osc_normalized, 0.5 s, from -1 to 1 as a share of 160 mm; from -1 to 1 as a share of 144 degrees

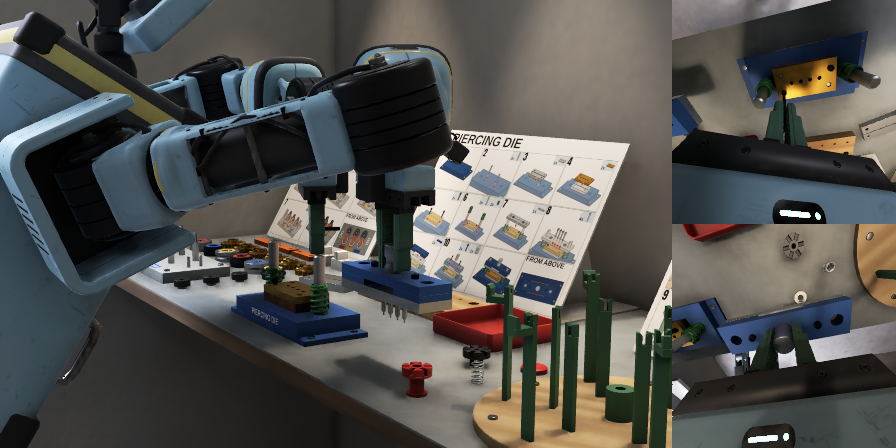R 436 -237 143, 1 0 -100, 8 -100 0, 24. L 434 -7 126, 0 1 -100, 34 94 0, 4. Base. Camera -185 -1345 384, 43 89 -15, 90 -44 0

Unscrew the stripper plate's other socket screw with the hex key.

[0.000, 0.000, 0.000, 0.000, 0.000, 0.000, 0.99, 0.001, -0.001, -0.005, -0.002, 0.000, 0.403, 1.00, 0.000, 0.000, 0.000]
